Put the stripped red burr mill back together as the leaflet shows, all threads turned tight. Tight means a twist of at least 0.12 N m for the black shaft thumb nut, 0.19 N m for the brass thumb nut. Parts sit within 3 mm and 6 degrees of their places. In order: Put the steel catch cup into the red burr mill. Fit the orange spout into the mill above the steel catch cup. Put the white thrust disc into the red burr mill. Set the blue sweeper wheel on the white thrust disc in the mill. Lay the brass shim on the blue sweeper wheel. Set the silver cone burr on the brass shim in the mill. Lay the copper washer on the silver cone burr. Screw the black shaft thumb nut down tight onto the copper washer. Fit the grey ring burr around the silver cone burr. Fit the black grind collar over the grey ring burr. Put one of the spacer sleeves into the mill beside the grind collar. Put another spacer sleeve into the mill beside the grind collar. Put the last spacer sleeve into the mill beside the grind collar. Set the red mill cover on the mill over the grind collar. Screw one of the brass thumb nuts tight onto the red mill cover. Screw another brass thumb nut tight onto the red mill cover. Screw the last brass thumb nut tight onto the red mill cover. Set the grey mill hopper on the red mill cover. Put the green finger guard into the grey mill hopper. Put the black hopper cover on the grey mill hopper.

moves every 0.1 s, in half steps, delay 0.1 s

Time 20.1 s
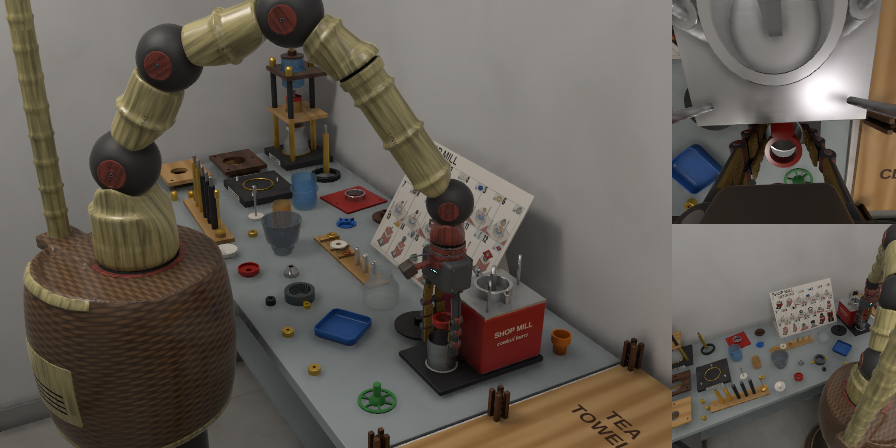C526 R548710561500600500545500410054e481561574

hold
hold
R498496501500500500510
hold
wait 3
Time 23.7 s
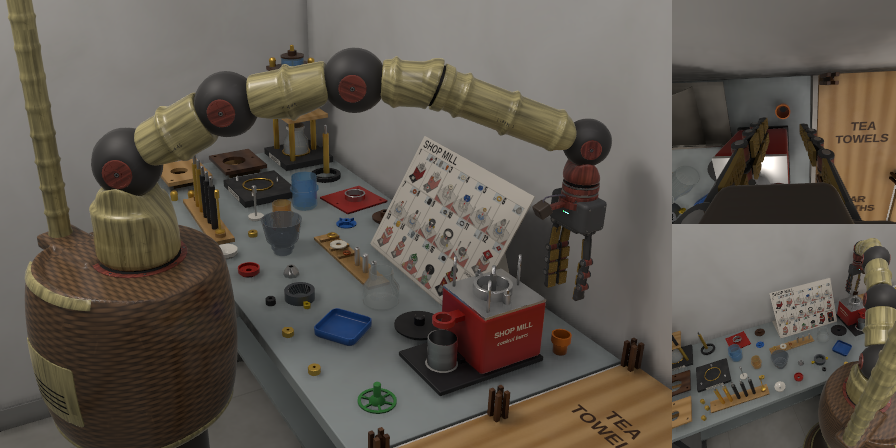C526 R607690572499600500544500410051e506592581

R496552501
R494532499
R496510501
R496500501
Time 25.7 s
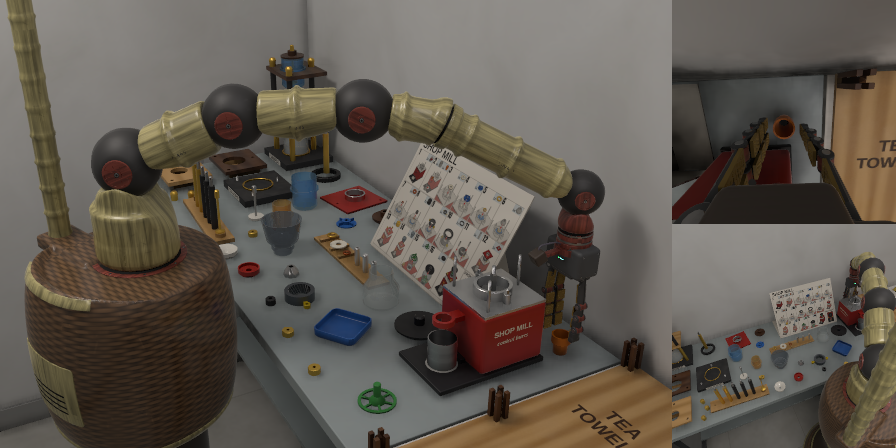C526 R608713573500600500544500410051e510605582

R494502499499500498480
R496500501
R497498502500500500500
R497498499
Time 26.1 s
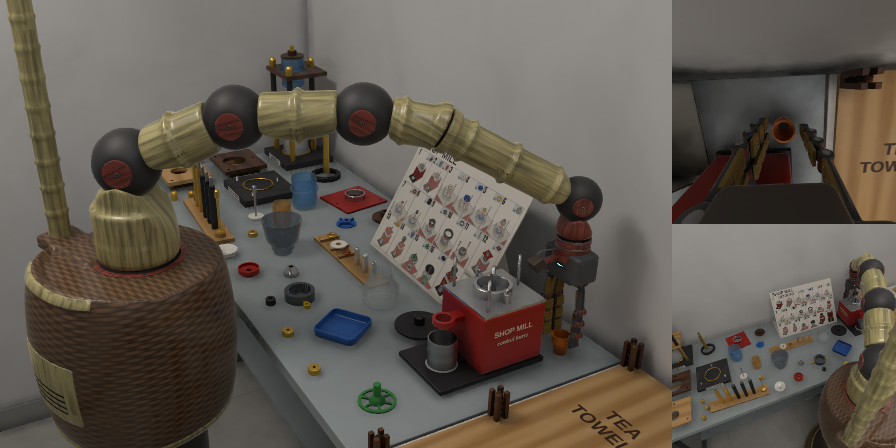C526 R608715573500600500544500410051e510606582

hold
hold
hold
hold
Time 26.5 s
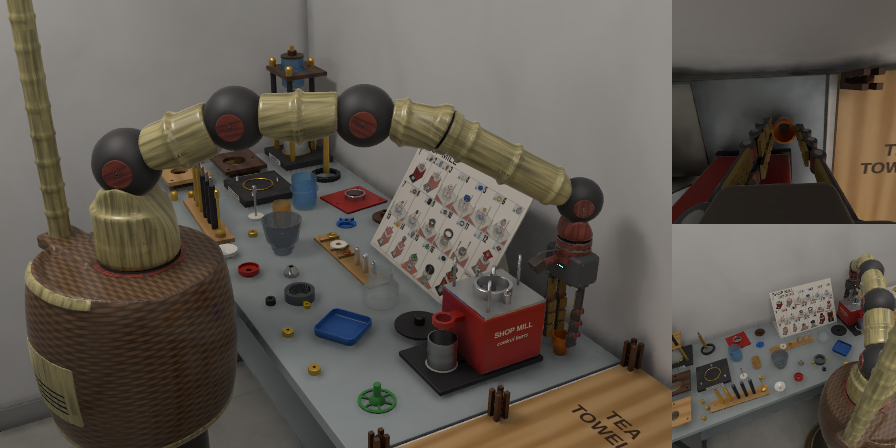C526 R608715573500600500544500410036e510607582

hold
R496482501500500500493
R496464501500500500504
R497442499
R496430501
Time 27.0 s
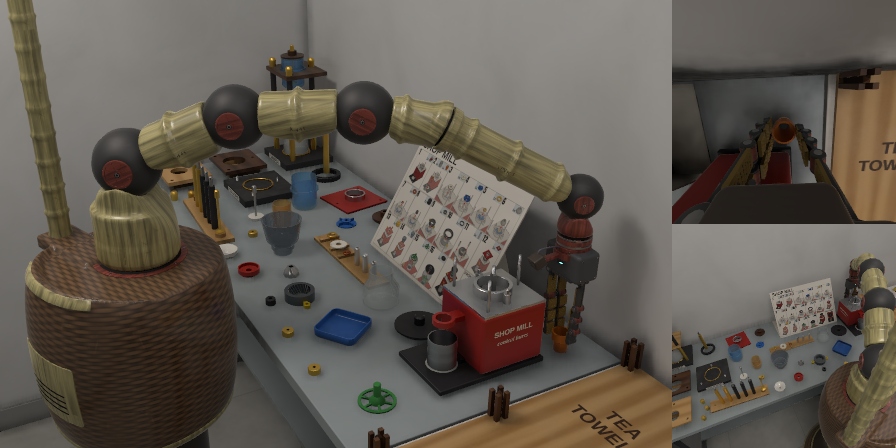C526 R608712573500600500544500410036e509604582

R497418499
R496410501
R493402500
R484398498
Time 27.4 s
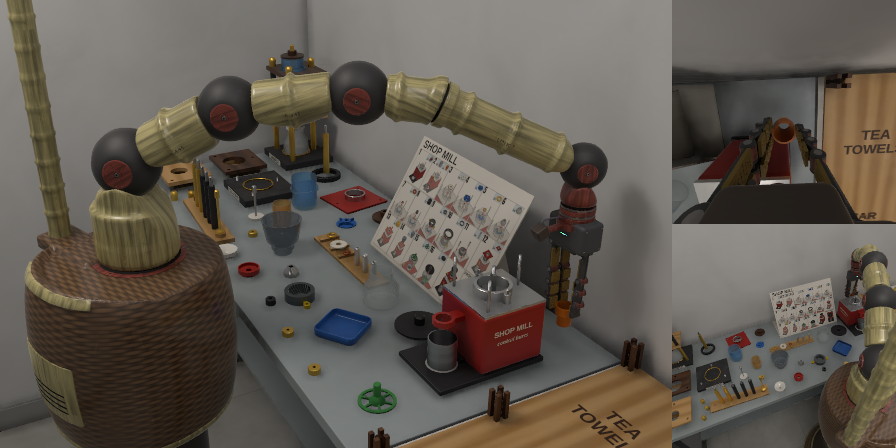C526 R608699573500600500544500410036e507595582

R472396494
R456400491
R436410487
R420422483
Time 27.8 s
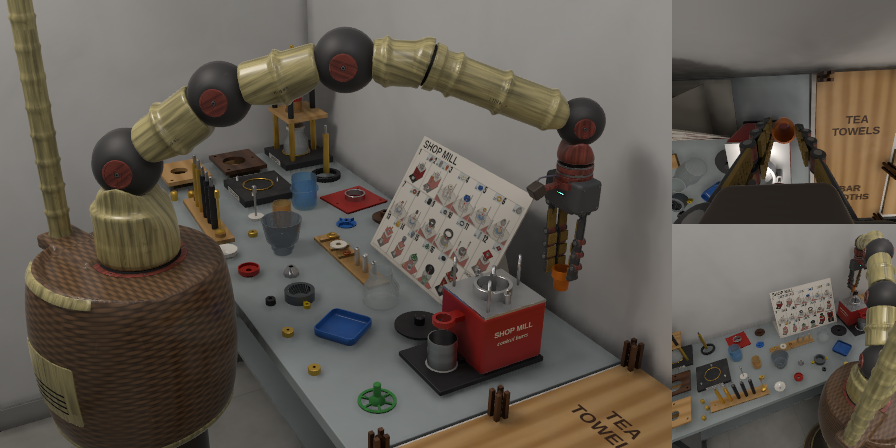C526 R603676572500600500544500410036e500580582

R410434480
R403444480
R398456478
R395466478
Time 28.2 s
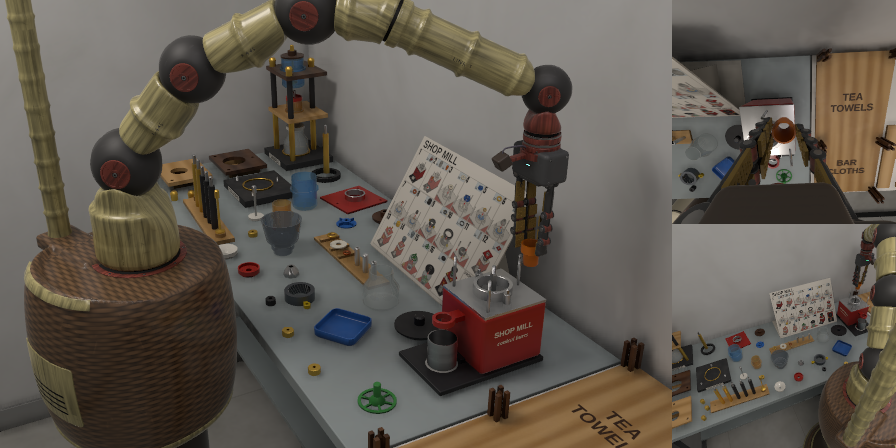C526 R585662569501600500544499410036e485559580

R394480476
R394498476
R400522479
R411544481
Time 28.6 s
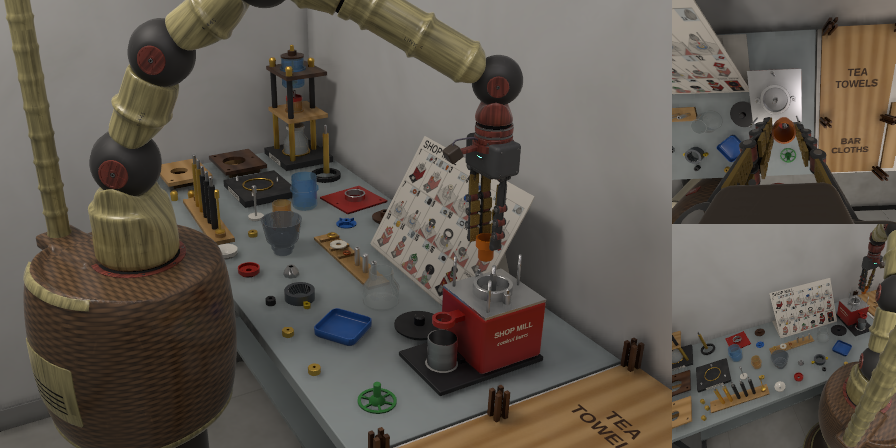C526 R563658564501600500544500410036e468545579

R435568488
R456582491
R477584494
R489572498
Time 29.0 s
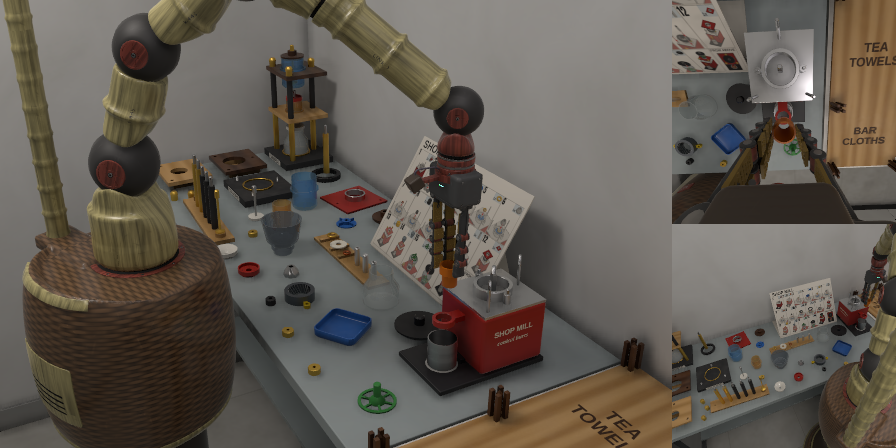C526 R550669561500600500544500410036e464544578

R493550500
R496528501
R496508501
R496500501
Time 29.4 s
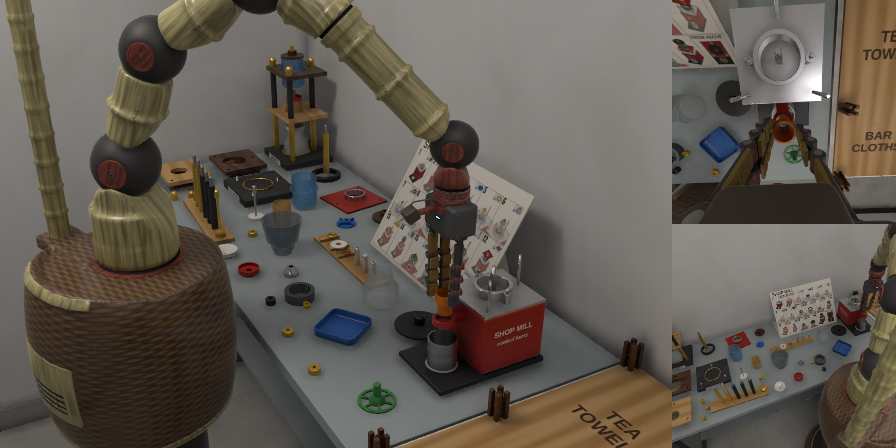C526 R548684561500600500544500410036e469548577

hold
hold
hold
hold
hold
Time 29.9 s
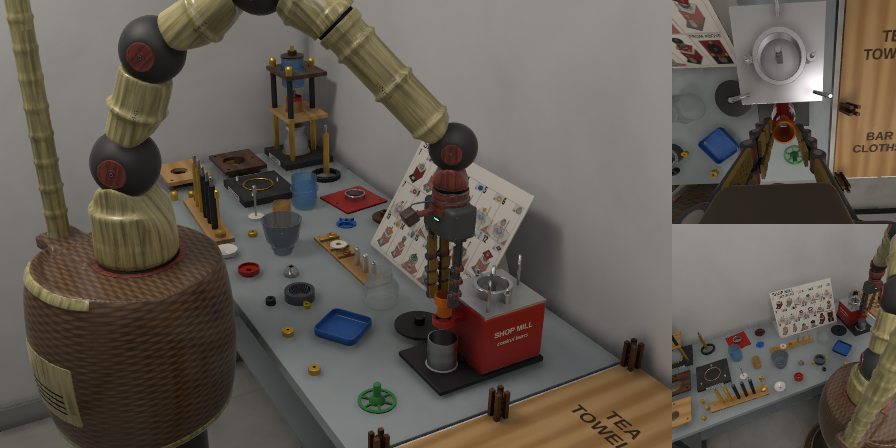C526 R548685561500600500544500410036e469548577

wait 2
R497498499
hold
R497500502
R497504502
R496508501
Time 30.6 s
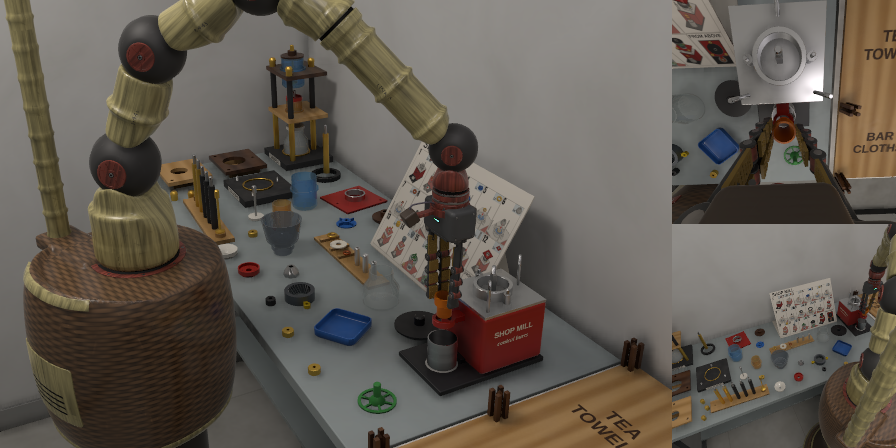C526 R548685561500600500544500410036e469548577

R497508499
R497506499
R497506499
R497506499
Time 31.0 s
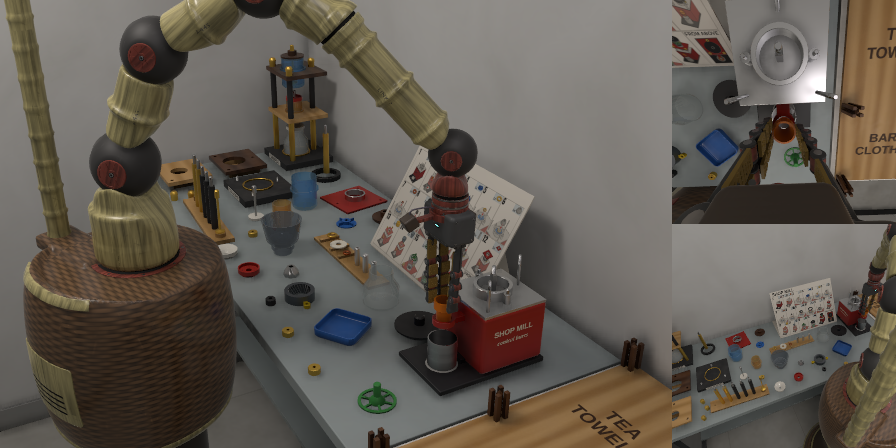C526 R548687561500600500544500410036e470550577

R497506499
R497506499
R497508499
R497508499
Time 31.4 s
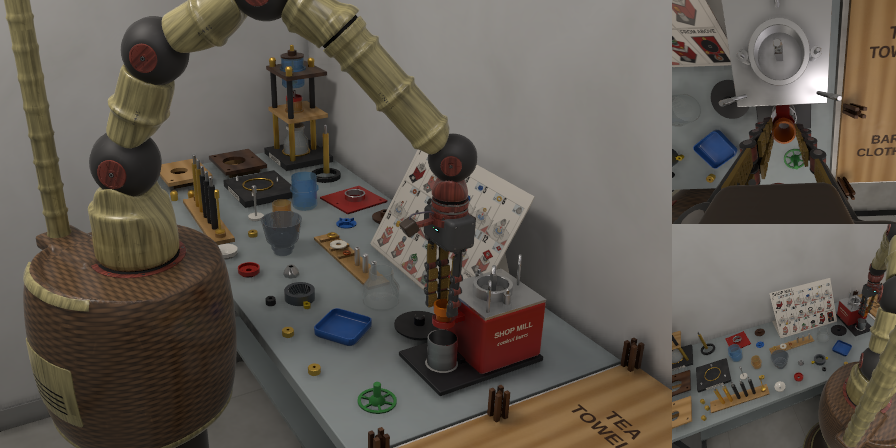C526 R548690561500600500544500410036e471551576

R497506499
R497506499
R496508501
R496506501
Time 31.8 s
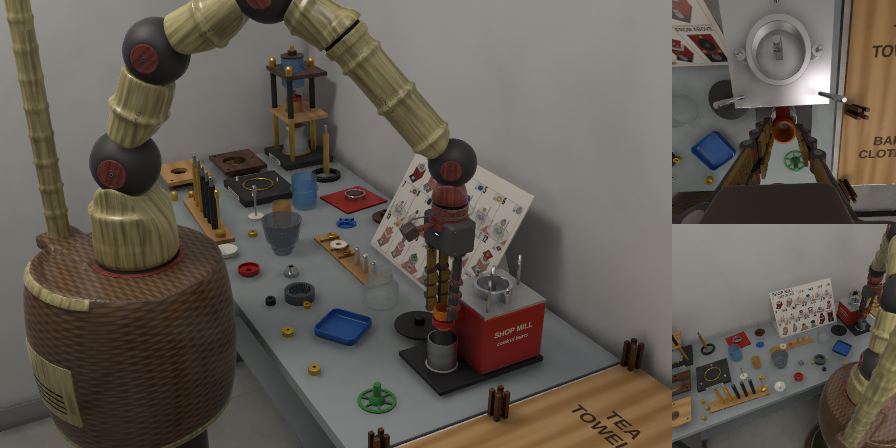C526 R548692561500600500544500410036e472552576

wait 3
R497496499500500500510
R497496499500500500509
hold
hold
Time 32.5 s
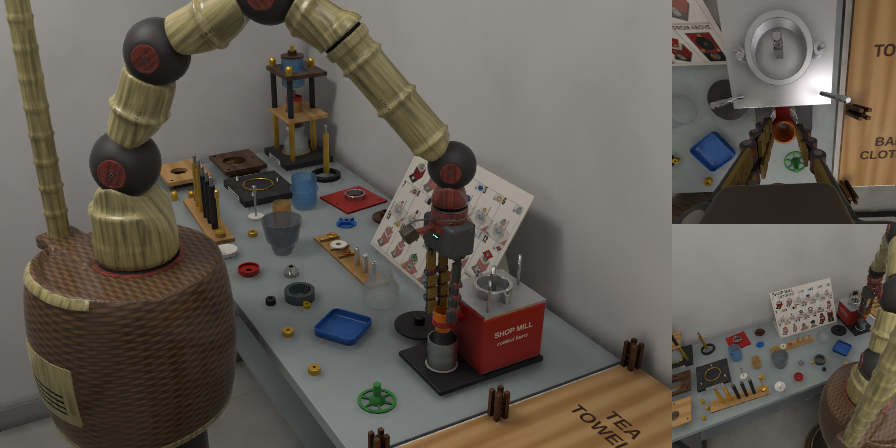C526 R548693561500600500544500410036e472552576

hold
hold
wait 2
R498482501
R497466502502500499504
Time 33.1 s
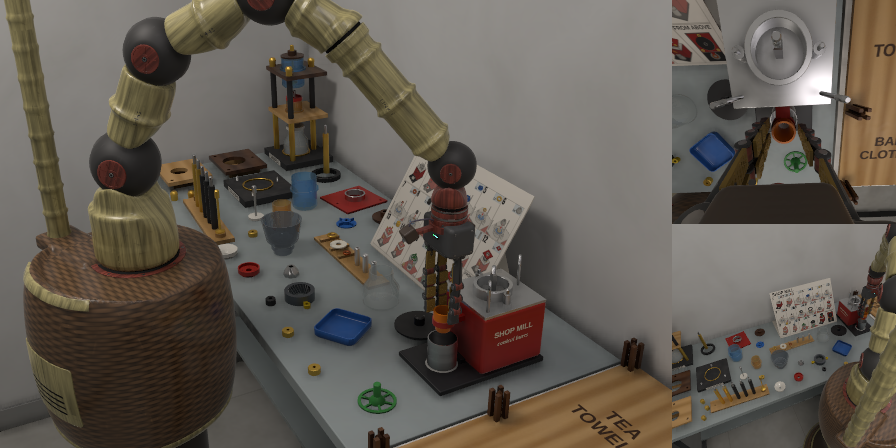C526 R548693561500600500544500410045e472552576

R492450513
R484446527499498498500
R479450552499494498500
R470462572500492500500
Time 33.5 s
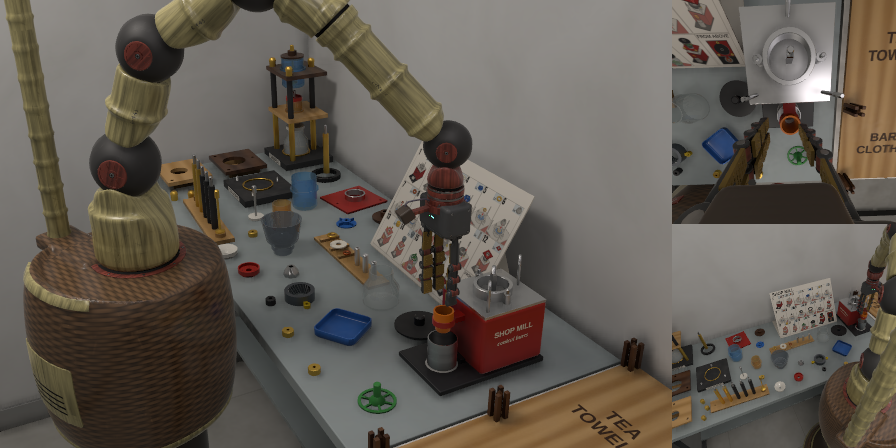C526 R546683565501600500545499411049e467547578

R464476588501490502500
R461490597501488502500
R459500601501488502500
R459504601500486500500
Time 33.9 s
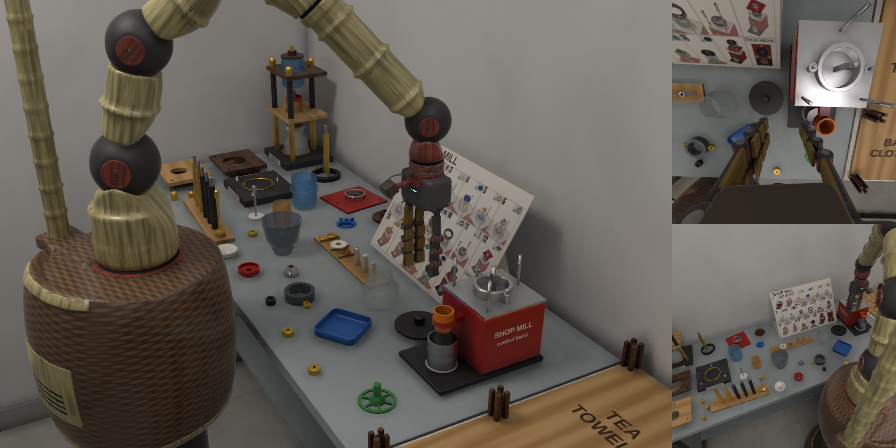C526 R539680584501600500552499415049e460542586

R457506599500486500500
R457510599503486501500
R457514599503486501500
R457516599503486501500
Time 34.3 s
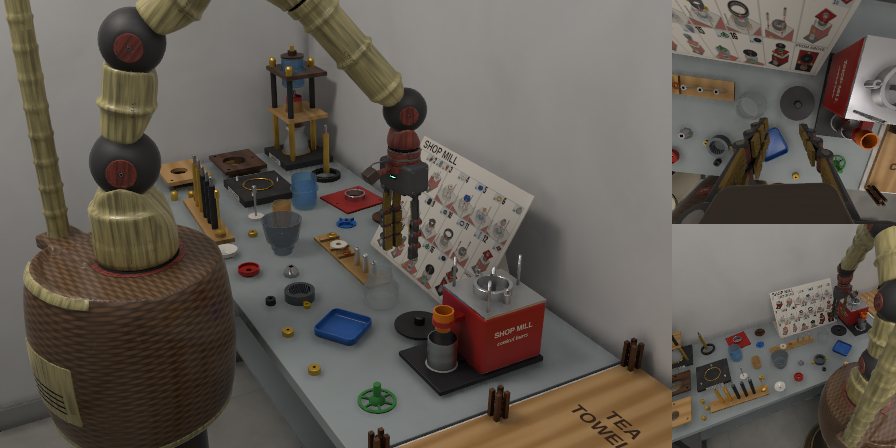C526 R531682606500600499561499420049e456540596

R457518599503486501500
R457518599503486501500
R460520600500484500500
R460522600500484500500
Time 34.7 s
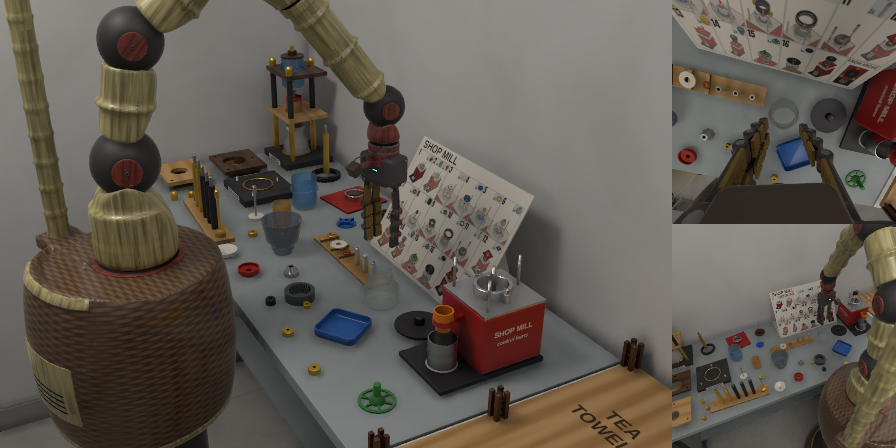C526 R523686624500600500568499426049e454541605

R459524598503486501500
R459526598503486501500
R459526598503486501500
R461528597503486501500
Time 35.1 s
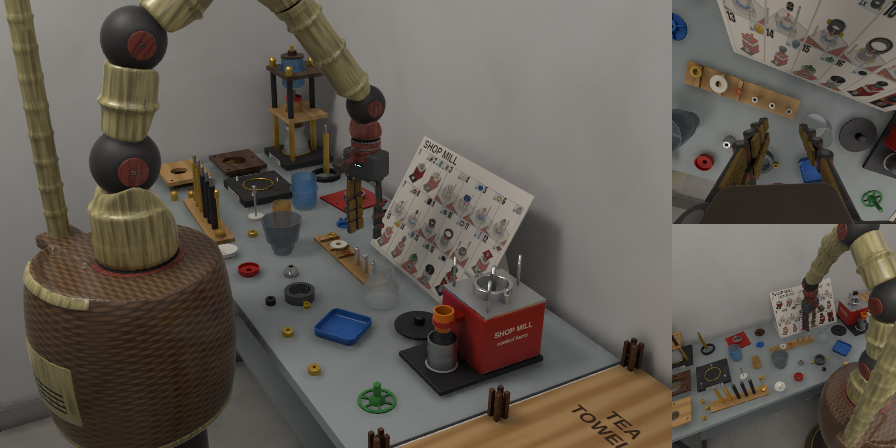C526 R515692645500600499575499434049e453543615

R460532596503486501500
R461534594503486501500
R462538592503488501500
R466540587503490501500
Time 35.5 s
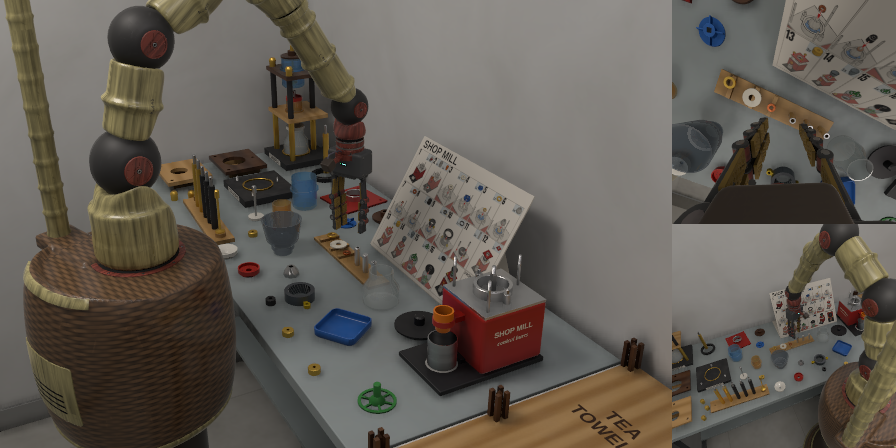C526 R507699666500600499582499442049e453548628

R470540575503492501500
R476538559
R485530536502498499500
R492520517
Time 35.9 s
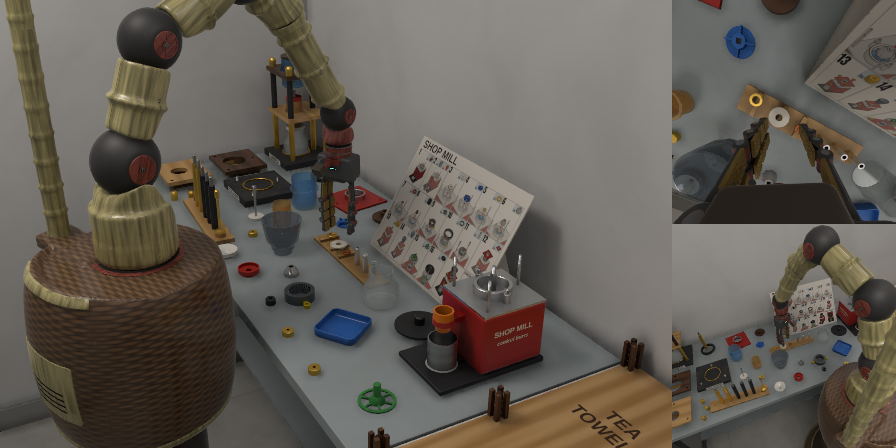C526 R500708684500600499585500447049e454555639

R498508504
R500500500
hold
hold
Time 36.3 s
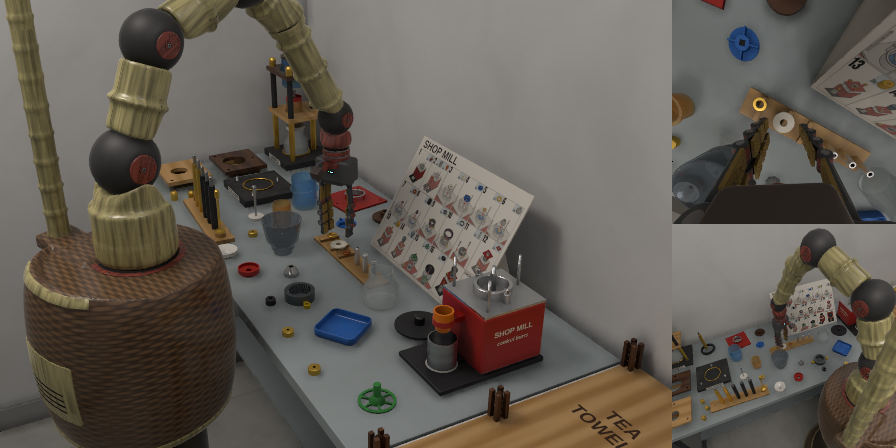C526 R500711685501600500585499447049e454557641

hold
hold
R502498496
R504498495
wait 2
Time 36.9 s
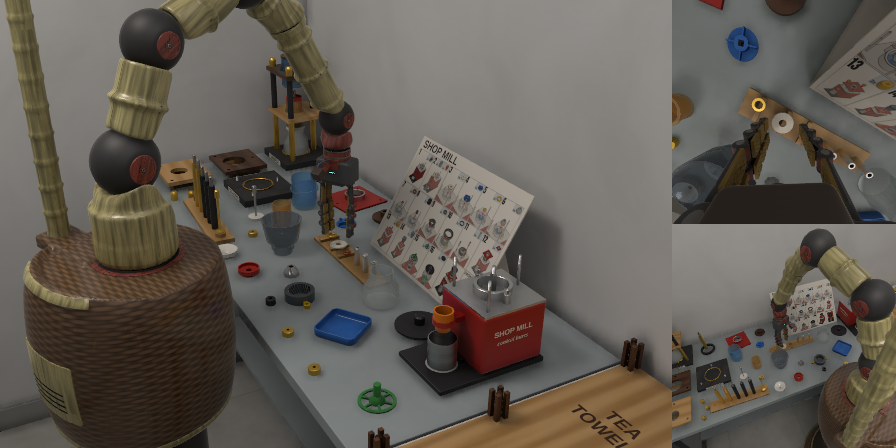C526 R500711685501600500585499447049e454557641

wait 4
R498516501501500502500
R498534501
R497536499
R500522500
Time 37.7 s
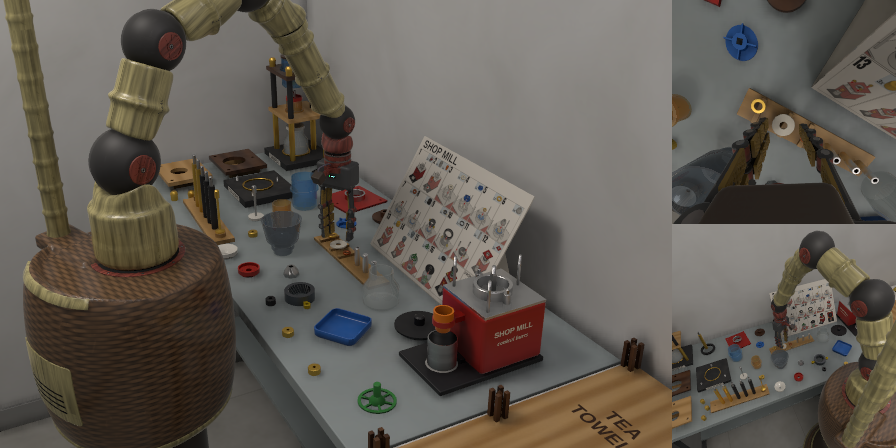C526 R500715685500600500585500447049e456560643

R499512498
R499506496500500500485
R501502497
R499500498
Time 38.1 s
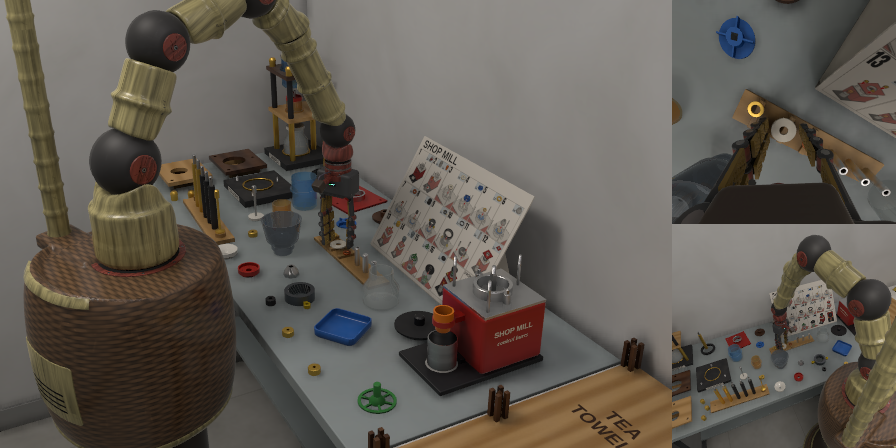C526 R500718686500600500585500447049e458563644

R499500498
hold
hold
hold
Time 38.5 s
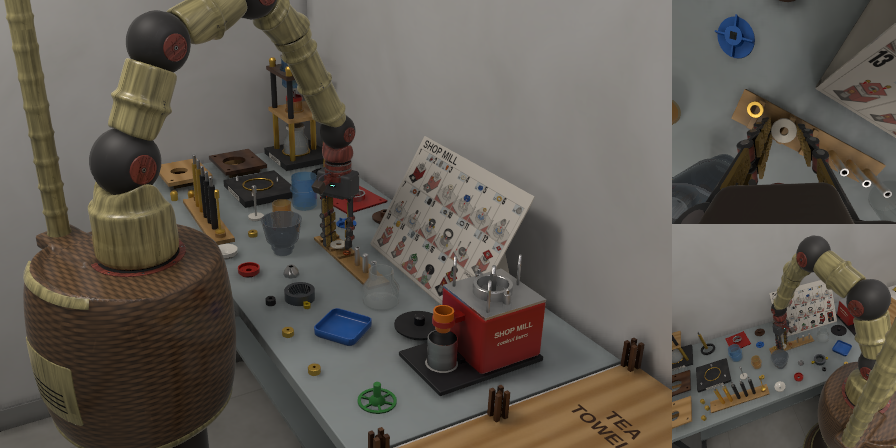C526 R500719686500600500585500447040e458563645

hold
R503482493500500500490
R507464486
R517442472500502500500
R525430455500504500500
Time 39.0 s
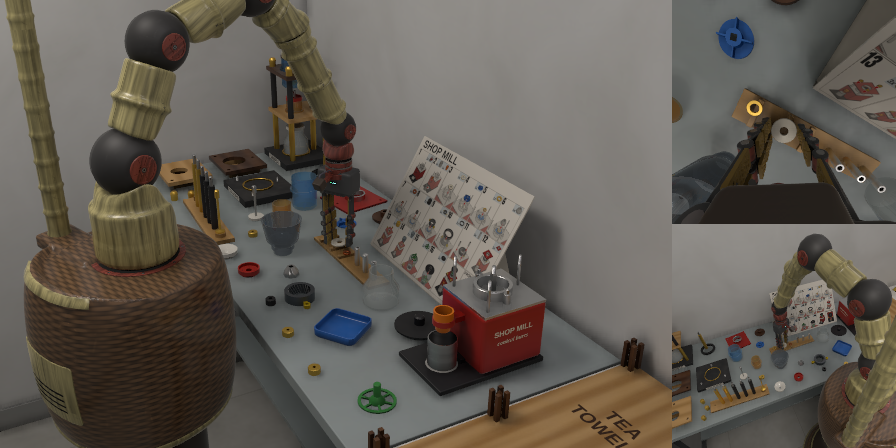C526 R501716685500600500585500447040e457561643

R537426440500506500500
R545430430500510500500
R551438424498512501500
R552444418498514501500
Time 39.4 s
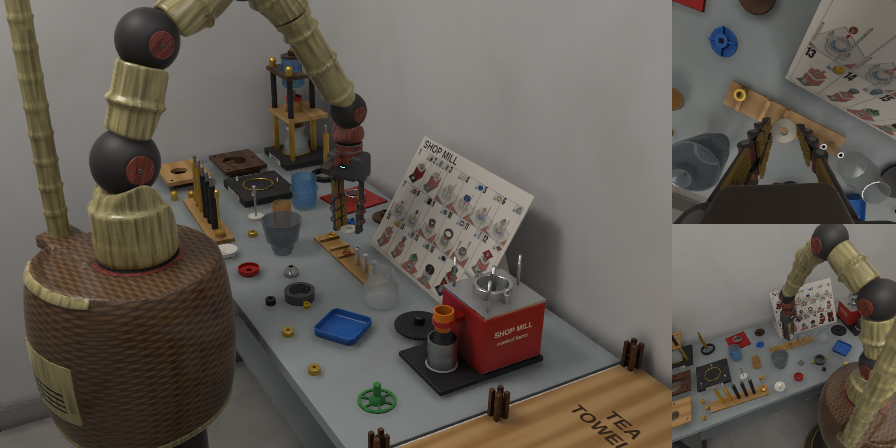C526 R508702673500600501582501443040e455551632

R552448416497514499500
R554448415499514498500
R554450415499514498500
R554454415497514499500
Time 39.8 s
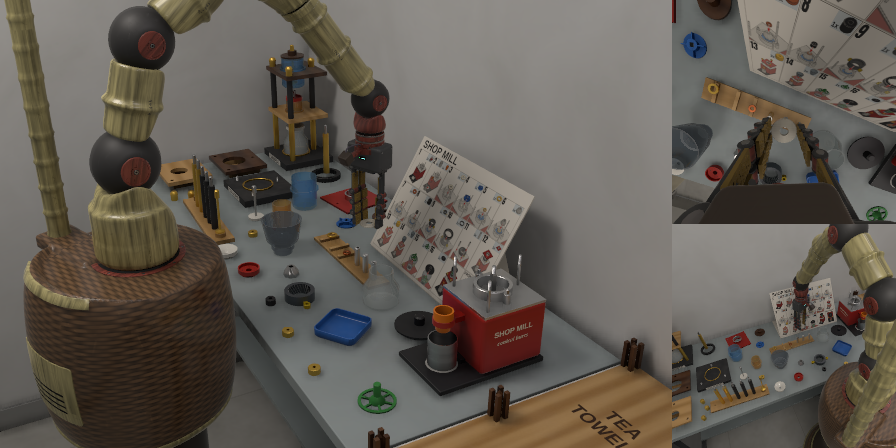C526 R519691656500600501576501435040e456546620

R557456415497514499500
R556458413498514501500
R555460412498514501500
R555460412499514498500
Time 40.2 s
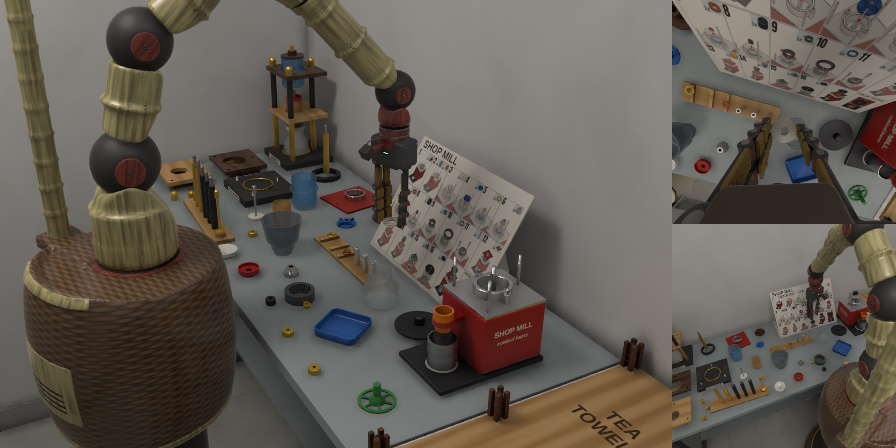C526 R531682638499600501569501428040e458543610

R556462413499514498500
R555464412497514499500
R555466412497514499500
R555468412499514498500
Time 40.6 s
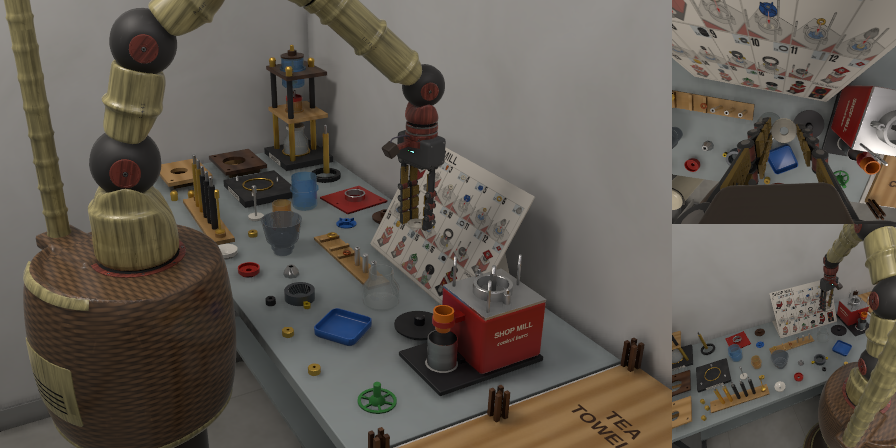C526 R543674619499600501562501421040e461542602

R555472412499514498500
R556472411499512498500
R556478411497512499500
R556482411499514498500
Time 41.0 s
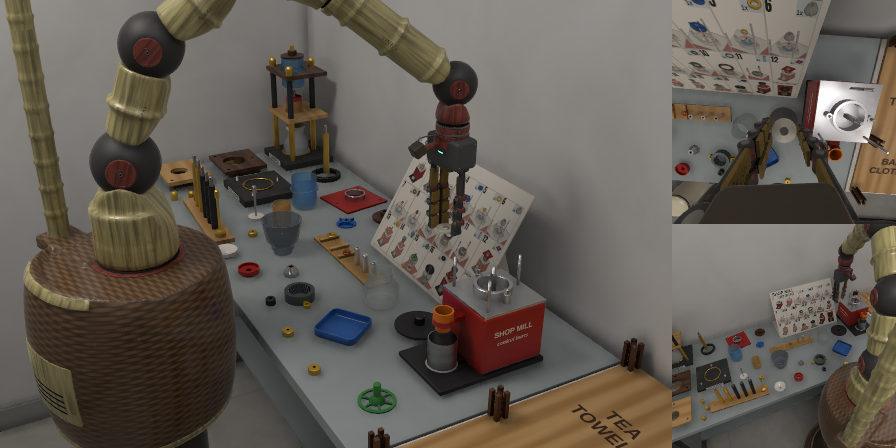C526 R555669600499600501554501416040e466544594

R555490412499512498500
R551500414499510498500
R542512429
R530520447499504498500
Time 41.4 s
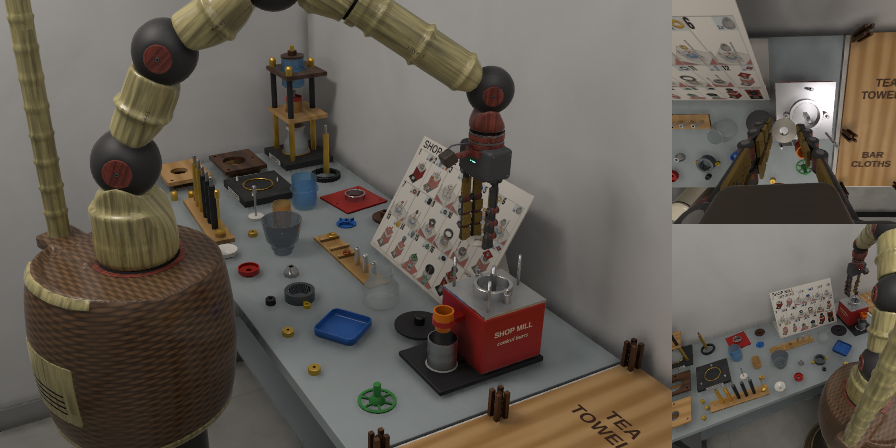C526 R567667581500600501546501411040e474550586

R518520469
R509514485
R499508496
hold
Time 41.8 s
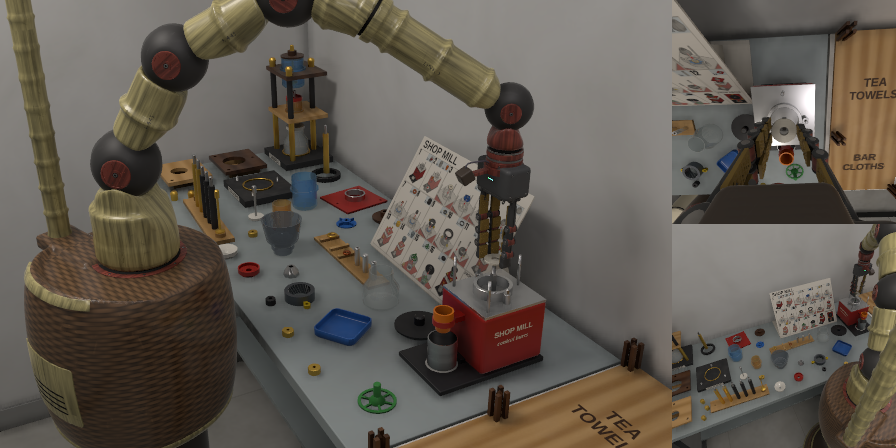C526 R573672573500600501544501410040e479554582

hold
R497496499
hold
hold
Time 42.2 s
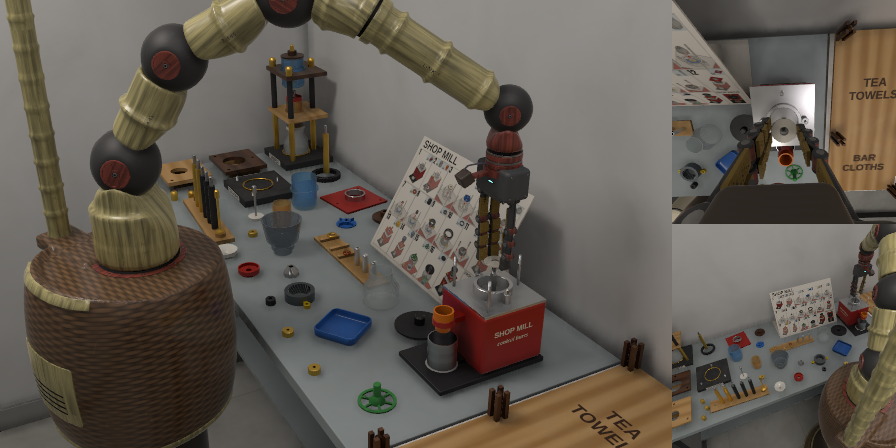C526 R573672573500600500544500410040e479555582

R496496501
R494494502
hold
hold
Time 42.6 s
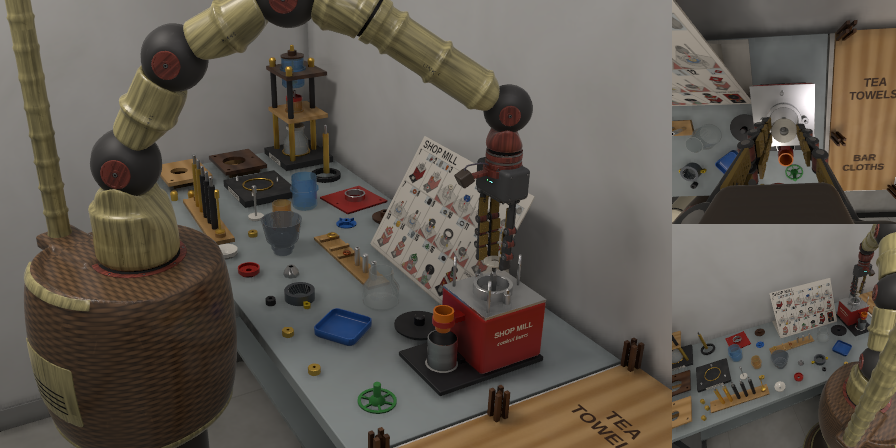C526 R572672573500600500544500410040e479555582

hold
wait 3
R496498501
R496500501498500501500
R498502501
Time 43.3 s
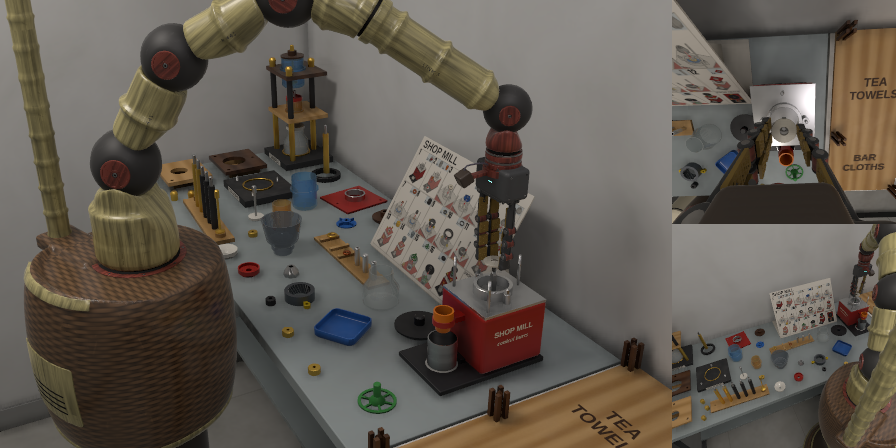C526 R572672573500600500544500410040e479554582

R498504501
R497506499
R494506499
R496508501
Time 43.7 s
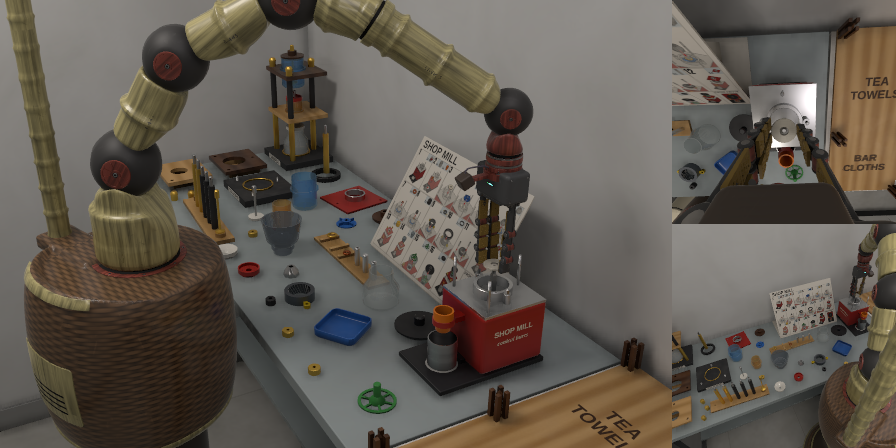C526 R572674573499600500545500410040e480555582

R497508499
R497508499
R497508499
R496508501
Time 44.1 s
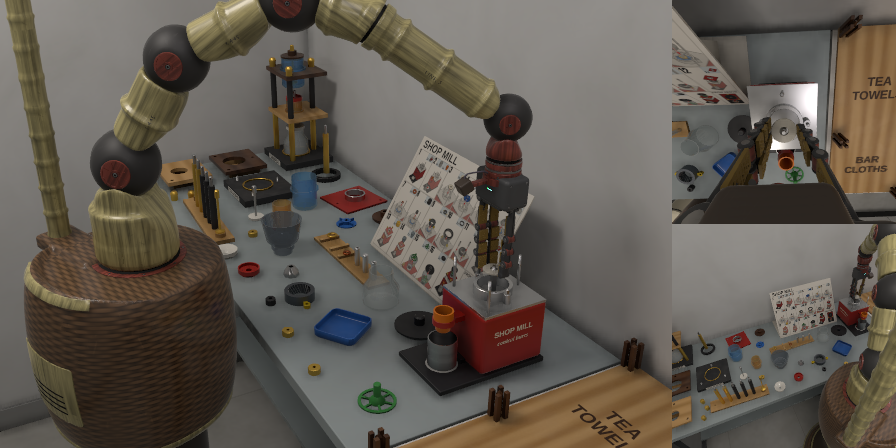C526 R572677573499600500545500410040e481556582

R496508501
R497506499
R497506499
R497508499
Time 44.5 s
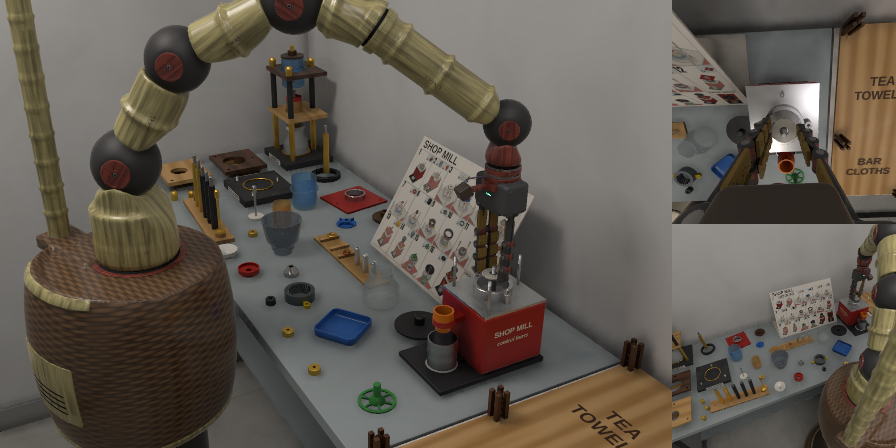C526 R572679573499600500545500410040e482557582

R497508499
R497508499
R498506501
R496506501
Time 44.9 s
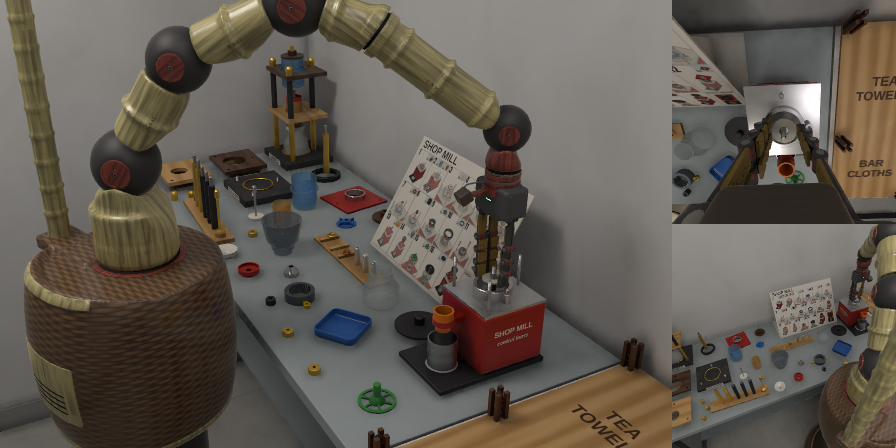C526 R572682573499600500545500410040e482558582

hold
hold
hold
hold
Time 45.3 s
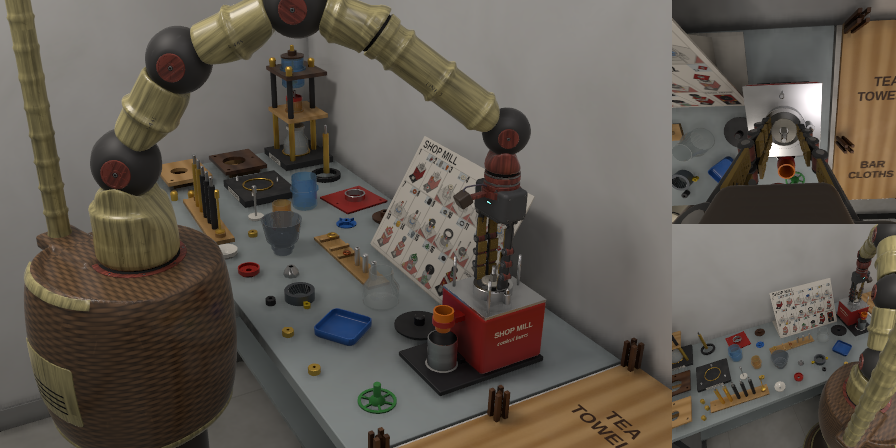C526 R572682573500600500545500410040e483559582

R498496501500500500510
R498496501500500500507
hold
hold
hold
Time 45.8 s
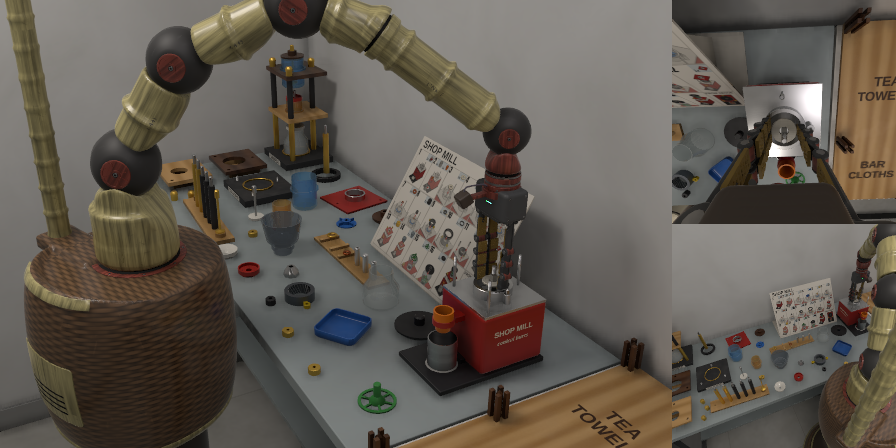C526 R572683573499600500545500410043e483559582

hold
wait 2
R497480499
R495462503499500498520
R492440513
